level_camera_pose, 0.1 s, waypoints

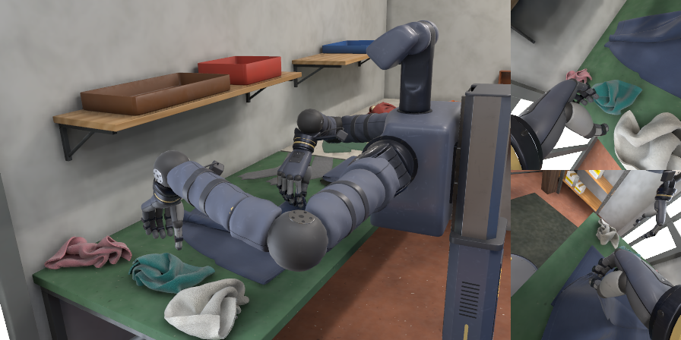R 94 506 1216, 1 100 0, -53 0 -85, 0, tips 17 44 122, 22 58 126, 5 57 126, -13 51 122, -28 53 109. L -214 485 989, 0 100 0, 49 0 -87, 57, tips 15 -11 125, 21 -82 125, 4 -83 125, -13 -83 122, -28 -85 109. Base. Camera 647, -2 32 95, 100 5 0
R524627554501600500447500415000t500500500i500500500m500500500r500500500l500500500 L447621497500600500549500413057t500500500i500500500m500500500r500500500l500500500 B500500500

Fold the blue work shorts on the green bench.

R524627555501600500447500415000t504534479i497474488m500487494 L446621499500600500548500413057t500499500l500501500
